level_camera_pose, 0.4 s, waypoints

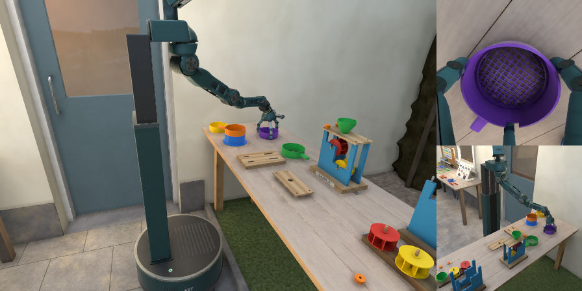R 344 601 1608, 9 99 6, -85 10 -52, 125, tips 0 -71 154, 61 35 154, -62 36 154. Base. Camera 632, 0 40 92, 100 -1 0
R586650652509599506415510448125t500500500i500500500m500500500 B500500500

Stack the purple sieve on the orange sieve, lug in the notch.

R586642652509599505414510449111t500513502i481489502m519489502
